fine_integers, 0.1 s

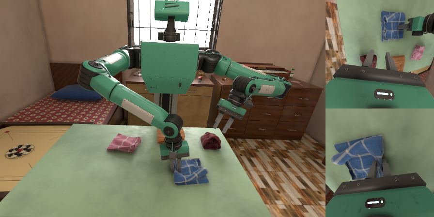R 590 35 795, -1 14 -99, 9 -99 -14, 16. L 482 228 935, 19 -39 -90, -12 -92 37, 35. Base. Camera 1165 -44 1320, -92 2 -40, 0 100 4
58978,3480,79455,-29931,-1376,68,1616,48224,22816,93516,27307,-1157,3002,3534,0,0,0

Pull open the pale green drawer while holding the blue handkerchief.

58975,3812,79347,-29505,-1359,53,1117,48234,22823,93518,27317,-1161,3005,3534,3,7,3
